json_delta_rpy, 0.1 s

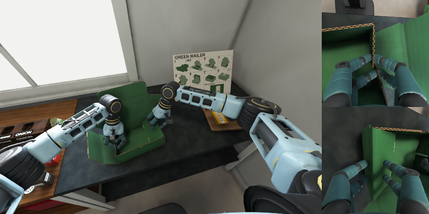R 494 -92 72, -5 34 -94, -17 92 34, 31, tips 19 -23 131, 19 24 131, -19 25 131, -19 -23 131. L 449 118 49, -29 17 -94, 3 99 16, 0, tips 18 0 126, 19 -13 128, -19 -1 122, -19 11 127. Base. Head -15 47. Camera 126 -21 612, 66 -18 -73, -26 -97 0

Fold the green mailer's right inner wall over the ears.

{"right": {"position": {"x": 0.4, "y": 0.0, "z": -2.3}, "rotation": {"roll": -2.2, "pitch": -2.0, "yaw": -0.2}, "grip": 0.27}}
